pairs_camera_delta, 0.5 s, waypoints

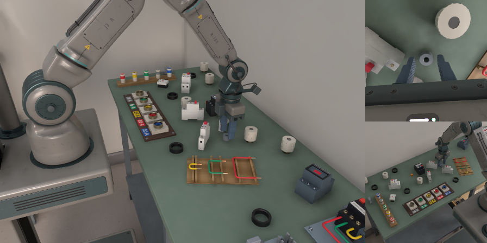R 150 34 997, 0 85 52, 36 48 -80, 42. Base. Camera 1378, 0 -85 -52

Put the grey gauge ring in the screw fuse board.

position x=+0 y=+7 z=+4 rotation rx=-0.1 ry=+0.5 rz=+0.2
